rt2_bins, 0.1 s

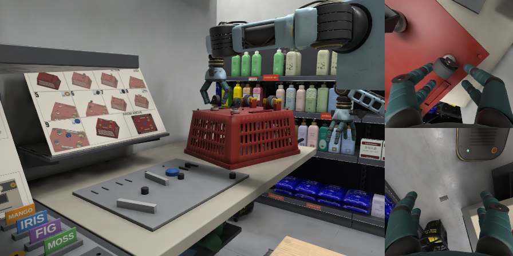R 334 -302 46, 0 0 -100, 0 100 0, 112, tips 19 -66 131, 19 66 131, -19 66 131, -19 -66 131. L 583 196 218, 0 0 -100, 75 67 0, 52, tips 18 34 131, 19 -34 131, -19 -33 131, -19 34 131. Base. Camera -363 887 303, 84 -51 -17, -52 -85 0

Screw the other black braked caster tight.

0 128 128 128 128 128 128 0 128 128 128 128 128 128 128 128 128 128 128 128 129 130 128 128 129 164 163 128 123 128 128 133 128 128 133 128 128 123 128 128 128 128
